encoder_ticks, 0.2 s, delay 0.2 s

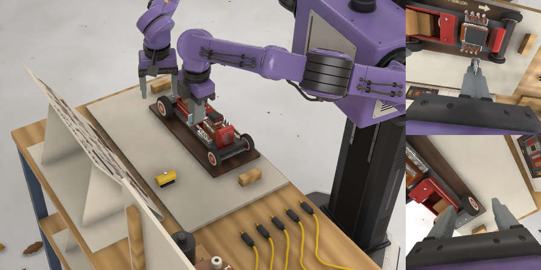R joints 124 40 54 99 88 89 -50, 516 -195 914, -1 0 -100, 94 -33 0, 72. L joints 118 6 67 85 94 89 -130, 477 -44 929, 0 0 -100, -14 99 0, 3. Torso joints 668. Base. Camera 969 1025 1914, -32 -67 -67, -90 43 0
3457,2505,2658,3175,3045,3061,1482,72,3390,2117,2805,3011,3119,3064,570,3,668,0,0,2048

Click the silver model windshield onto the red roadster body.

3412,2452,2659,3062,3060,3056,1128,72,3396,2002,2858,2974,3131,3081,655,0,668,0,0,2048
